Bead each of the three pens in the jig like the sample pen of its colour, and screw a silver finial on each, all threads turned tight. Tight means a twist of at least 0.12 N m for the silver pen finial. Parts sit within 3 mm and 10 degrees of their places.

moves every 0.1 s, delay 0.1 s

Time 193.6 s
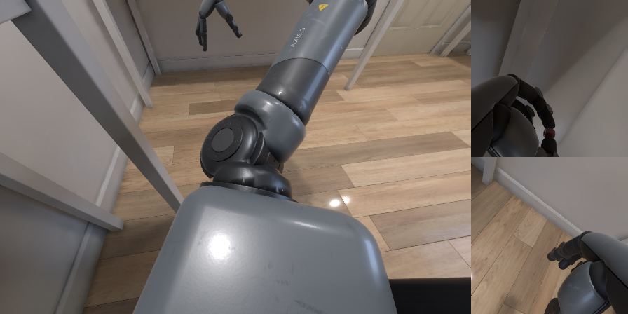C552 R486550409527596506404527496096t517487622i529606623m506607625r482607621e540515339 L436589107533453418592495539003t516469607i525443609m506456568r487458560e528604156 E423553

L485533512509513493500
L484532512510513493500t502497499r500500501
L483532512511513494500
L481531513511513495500
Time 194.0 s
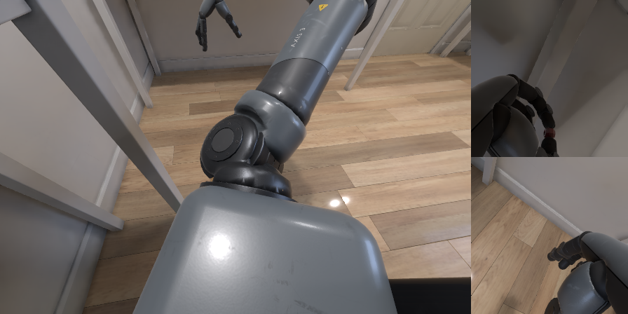C552 R486550409527596506404527496096t517487622i529606623m506607625r482607621e540515339 L428604112511464407596481519003t517469607i525443609m506456568r487459561e531602155 E423553

L480529513511513496500
L479527513511514496500t501496499i500503499r500500499
L478527513511514497500m500500499
L478527514511513497500
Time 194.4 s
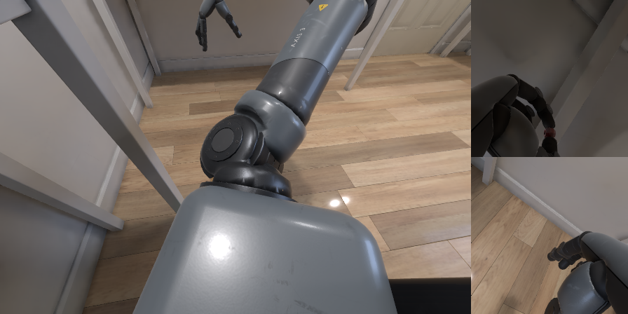C552 R486550409527596506404527496096t517487622i529606623m506607625r482607621e540515339 L418617118491479403597474496003t517469607i525443609m506456568r487458561e530601152 E423553

L479526515511513497500r500500499
L483526516512513497500
L485526518513513497500
L488527519513513497500
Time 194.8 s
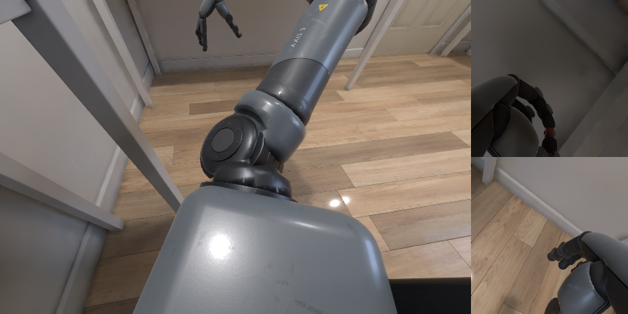C552 R486550409527596506404527496096t517487622i529606623m506607625r482607621e540515339 L409629125472497404593473473003t517468608i525443609m506456568r487458560e528601149 E423553

L490527520512512496500
L492526522513512496500
L493524524513511497500t501497499
L494522525513511497500e497496490
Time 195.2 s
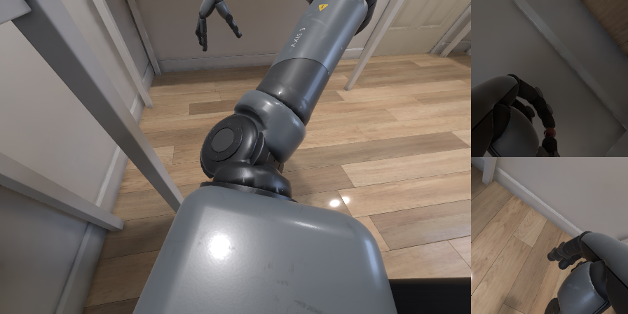C552 R486550409527596506404527496096t517487622i529606623m506607625r482607621e540515339 L405641135456516412585476453003t517468608i525443609m506456568r487458560e527600146 E423553

L494519526514512497500
L493516526514511498500m500500501r500500501
L493514527514511499500
L492512528514511499500
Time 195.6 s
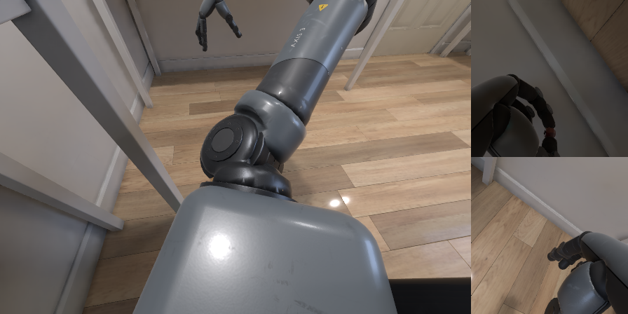C552 R486550409527596506404527496096t517487622i529606623m506607625r482607621e540515339 L402650147443535426575485435003t517469608i525443609m506456568r487459560e526599143 E423553

L492509528514511499500
L494508529514511499500
L496509529515510499500
L500513527515509497500
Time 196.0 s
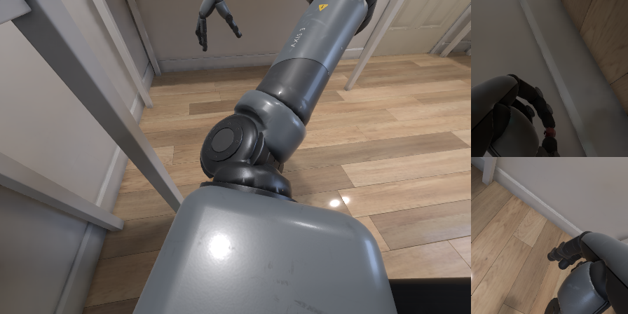C552 R486550409527596506404527496096t517487622i529606623m506607625r482607621e540515339 L399654160433549444563499423003t517469608i525443609m506456568r487458561e524600142 E423553

L505517525515507496500
L513524521515505494500
L521531517515502492500
L526533515515500490500
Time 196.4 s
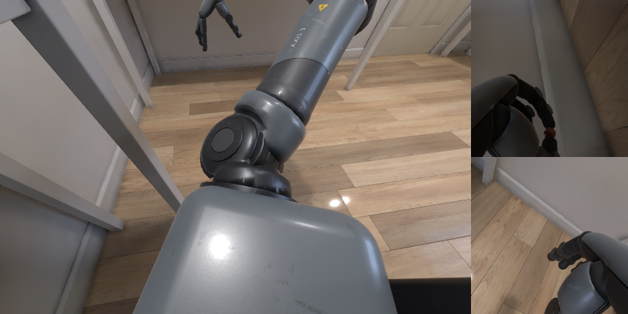C552 R486550409527596506404527496096t517487622i529606623m506607625r482607621e540515339 L404665170435566462558512420003t517469608i525443609m506456568r487458561e527602149 E423553

L526531513513499491500
L517520508508499494500
L506507503
L501501500
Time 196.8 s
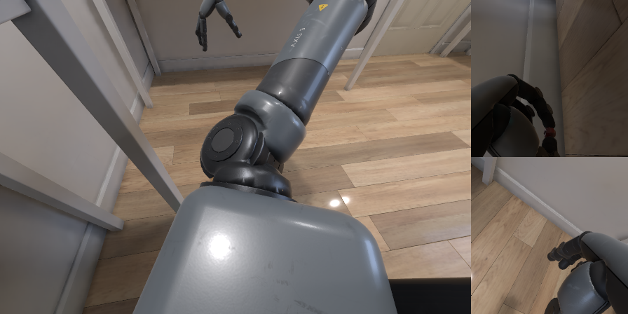C552 R486550409527596506404527496096t517487622i529606623m506607625r482607621e540515339 L411674175441575471561517422003t517469608i525443609m506456568r487458561e530602153 E423553

hold
B500500501
B500500510
B500500527
R498500500 L500500499 B500500546
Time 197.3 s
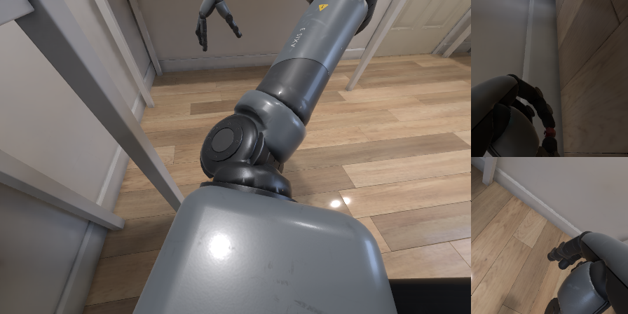C552 R486550409527596506404527497096t517487622i529606623m506607625r482607621e540515339 L411674174441575470561517422003t517469608i525443609m506456568r487458561e529602153 E423553

L501500499 B500500559
B500500564
B500500562
R499500499 B500500555
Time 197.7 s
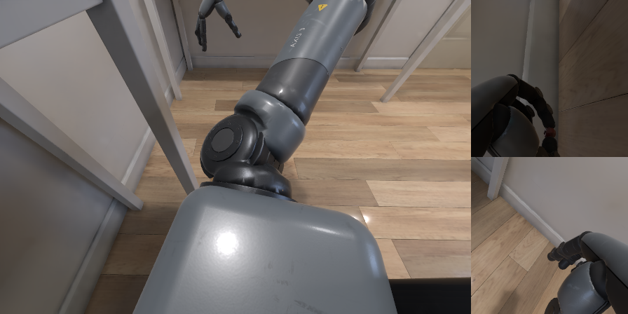C552 R485550409527596506404527496096t517487622i529606623m506607625r482607621e540515339 L412674174441575471560516422003t517469608i525443609m506456568r487458561e530602153 E423553

R500500500 B500500543
B500500526
R502500500 B499500510
R502500500 L499500501 B493500510
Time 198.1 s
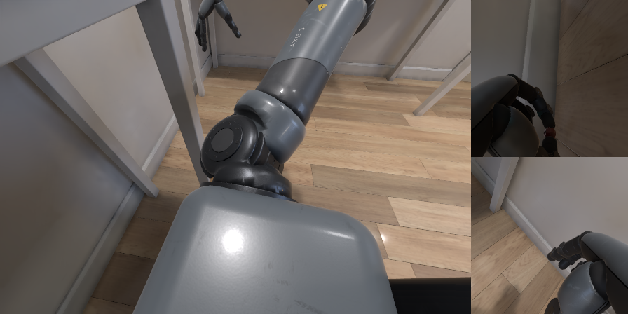C552 R486550409527596506404528496096t517487622i529606623m506607625r482607621e540515339 L412674174441576471560517422003t517469608i525443609m506456568r487458561e530602153 E423553

B485500525
R500499499 B477499544
R498499499 L501500499 B471498559
B465498567
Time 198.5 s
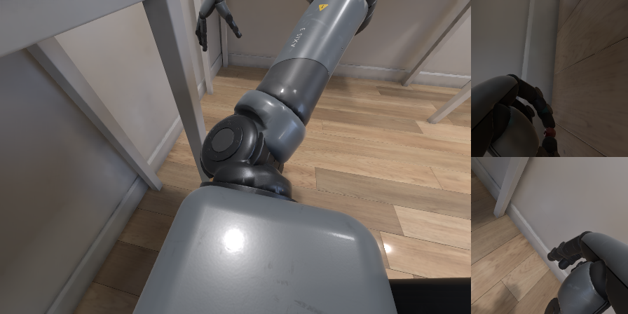C552 R486550409527596506404527496096t517487622i529606623m506607625r482607621e540515339 L412674174442576470561516422003t517469608i525443609m506456568r487458561e530602153 E423553

R499500500 L500499499 B462498569
B462498569
B465498566
B469498559
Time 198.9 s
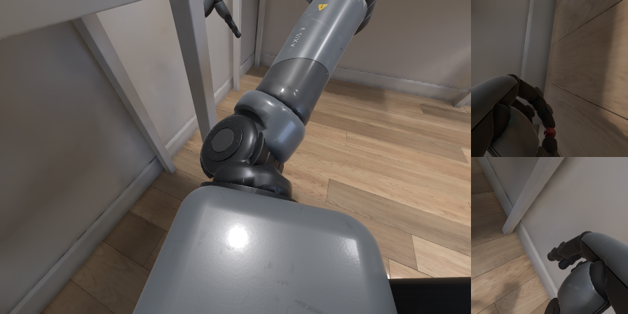C552 R485550409527596506404527496096t517487622i529606623m506607625r482607621e540515339 L412674174441575471560517422003t517469608i525443609m506456568r487458561e530602153 E423553

B475498547
R501500500 B482499532
L500500501 B491499515
R502500501 L499500502
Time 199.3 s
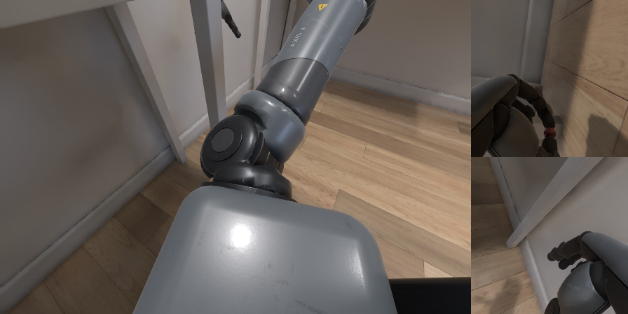C552 R485550409527596506404527496096t517487622i529606623m506607625r482607621e540515339 L412674174441575471560517422003t517469608i525443609m506456568r487458561e530602153 E423553

hold
hold
hold
B500500500
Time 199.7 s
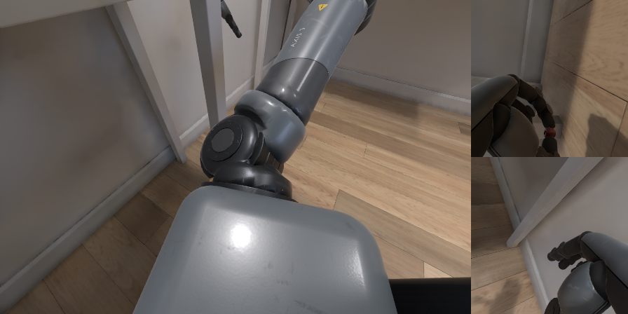C552 R486550409527596506404527496096t517487622i529606623m506607625r482607621e540515339 L411674175441575470561516422003t517469608i525443609m506456568r487458561e529602153 E423553

E507500
E525500
E552500
E582500
E611500
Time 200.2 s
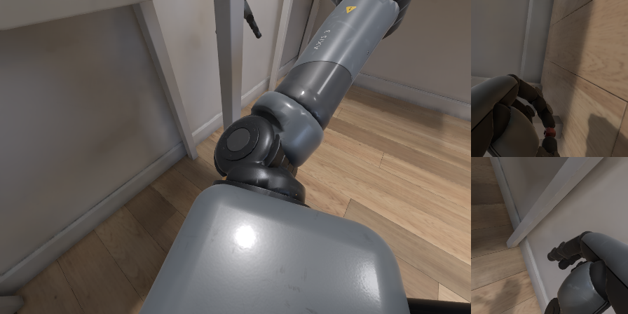C552 R518550408528596501405527514096t517487622i529606623m506607625r482607621e558515330 L403674191437575481546517412003t517469608i525443609m506456568r487458561e515602149 E433553

E635500
Lt500498500 E653500
E663500
E666501
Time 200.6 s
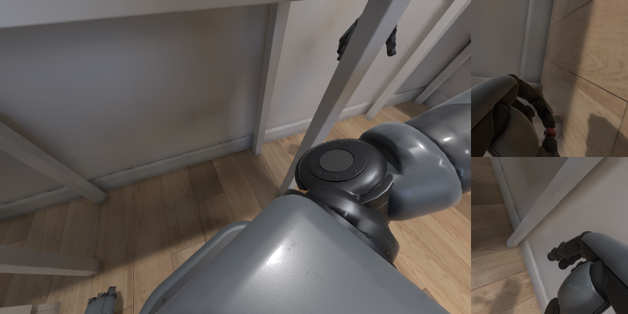C552 R617550364523596485431527567096t517487622i529606623m506607625r482607621e604515276 L397674255438575522486516402003t517469608i525444609m506456568r487458561e463602155 E469553

E661501
E649500
E630500
E604500
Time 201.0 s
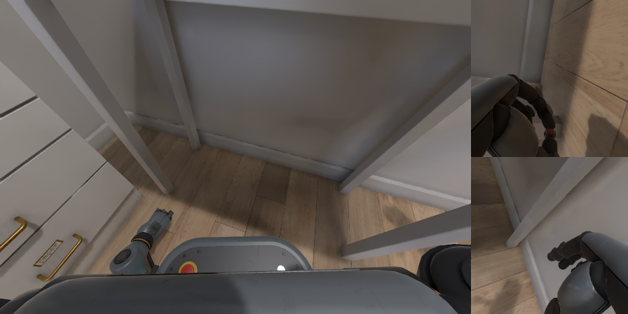C552 R673550263509596474487527595096t517487622i529606623m506607625r482607621e609515202 L432674313465575555429516432003t517469608i525444609m506456568r487458561e423602194 E507553

Lt501496498i500502499 E574500
E542500
hold
hold
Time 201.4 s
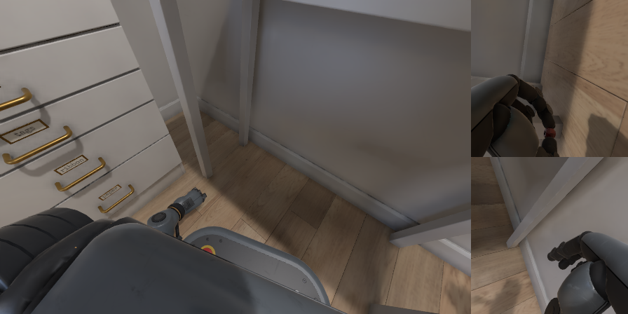C552 R675550218502596472511527596096t517487622i529606623m506607625r482607621e598515175 L455674327480575562414517452003t517469608i525443609m506456568r487458561e415602214 E521553

hold
hold
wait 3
R500498500 L500498500
R500495500e500495500 L500495500e500495500
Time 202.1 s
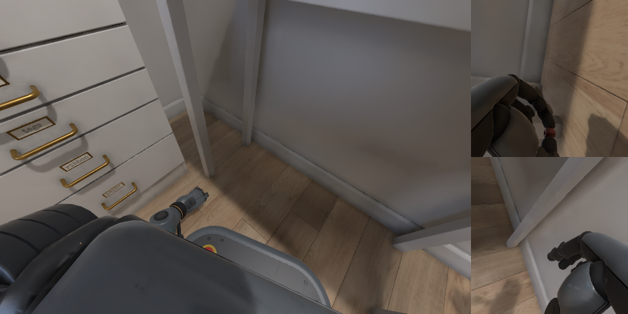C552 R675550217502596472512527595096t517487622i529606623m506607625r482607621e597515175 L455673327480575563413517453003t517469608i525443609m506456568r487458561e415602215 E522553

R500491500e500490500 L500492500e502491500
R500488500e500487500 L500489500e502488500
R500486500e500485500 L500486500e501486500
R500483500e500482500 L500482500e501482500
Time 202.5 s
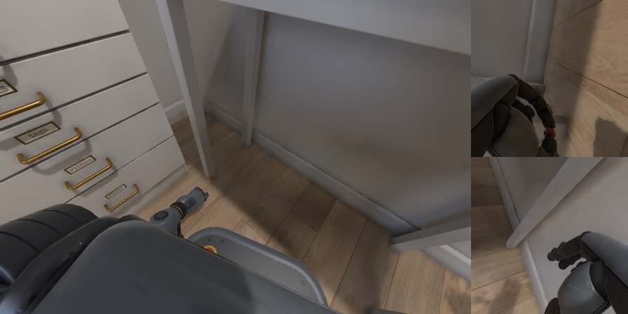C552 R675550217501596472512527595096t517487622i529606623m506607625r482607621e597515175 L455674327480575563413517453003t517469608i525443609m506456568r487458561e415602214 E522553

R500479500e500480500 L500479500e500479500
R500477500e500479500 L500477500e497478501
R500474500e500479501 L500474500e493476502
R500474500e500478501 L500474500e493476502
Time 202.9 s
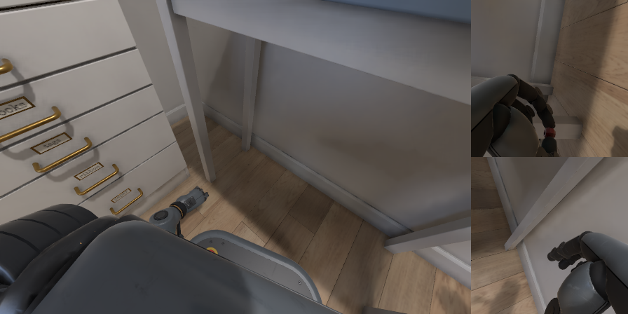C552 R675549217502596472512527595096t517487622i529606623m506607625r482607621e597515175 L455672327480575563414517453003t517469608i525443609m506456568r487458561e413601215 E522553

R500478500e500479500 L500478500e498478500
R500479500e500480500 L500480500e501480500
R500481500e500480500 L500481500e502481499
R499481500e500480500 L500481500e501481500
